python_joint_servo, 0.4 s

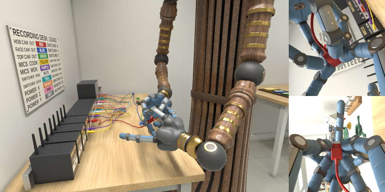R joints -63 -31 13 103 -109 -18 -14, 488 22 167, 83 54 -15, -48 55 -69, 32, tips 0 -26 178, 25 0 178, 0 25 178, -26 0 178. L joints -15 2 24 66 91 -99 -98, 509 21 165, 2 -100 9, -23 -9 -97, 16, tips 0 18 162, 115 0 177, 0 -18 162, -121 0 176. Torso joints 601. Base. Camera 918 526 436, -60 -76 -25, -78 63 -3
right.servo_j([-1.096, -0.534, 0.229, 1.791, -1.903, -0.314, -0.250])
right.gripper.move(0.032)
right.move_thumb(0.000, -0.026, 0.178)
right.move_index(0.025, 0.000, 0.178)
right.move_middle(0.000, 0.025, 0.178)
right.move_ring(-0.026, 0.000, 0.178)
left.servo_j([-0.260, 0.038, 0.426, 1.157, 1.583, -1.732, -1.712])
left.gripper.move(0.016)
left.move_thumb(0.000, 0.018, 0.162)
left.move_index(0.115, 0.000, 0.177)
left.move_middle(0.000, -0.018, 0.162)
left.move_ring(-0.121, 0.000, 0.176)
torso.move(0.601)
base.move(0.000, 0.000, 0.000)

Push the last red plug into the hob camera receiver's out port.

right.servo_j([-1.093, -0.535, 0.227, 1.793, -1.901, -0.312, -0.254])
right.gripper.move(0.034)
right.move_thumb(0.000, -0.027, 0.179)
right.move_index(0.027, 0.000, 0.179)
right.move_middle(0.000, 0.027, 0.179)
right.move_ring(-0.026, 0.000, 0.179)
left.gripper.move(0.001)
left.move_thumb(0.000, 0.012, 0.158)
left.move_index(0.116, 0.000, 0.177)
left.move_middle(0.000, -0.010, 0.157)
